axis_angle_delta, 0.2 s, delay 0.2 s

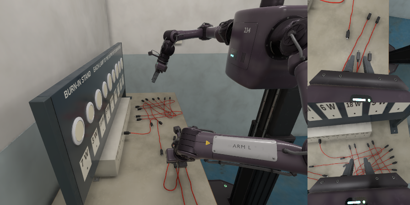R 463 -368 260, 41 -1 -91, 0 -100 1, 30. L 380 126 51, 3 -54 -84, -100 -6 1, 26. Base. Camera 495 669 596, -3 -90 -43, -100 3 -1

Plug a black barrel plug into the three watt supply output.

right position: 0.0 0.0 0.0
left position: 0.1 -0.5 -0.9; rotation: -0.40 -0.92 -0.01 0.4
base: 0.0 0.0 0.0
